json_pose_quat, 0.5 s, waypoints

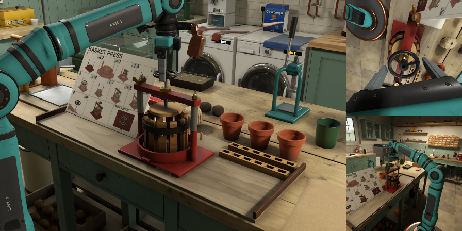R 580 76 300, 0 0 -100, 66 75 0, 94. Camera 15 -969 660, 45 80 -39, 87 -49 0
{"arm": {"position": [0.580, 0.076, 0.300], "rotation": [0.002, -0.354, -0.935, -0.001], "gripper": 0.094}}

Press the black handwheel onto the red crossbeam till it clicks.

{"arm": {"position": [0.579, 0.076, 0.346], "rotation": [-0.017, -0.358, -0.934, -0.012]}}
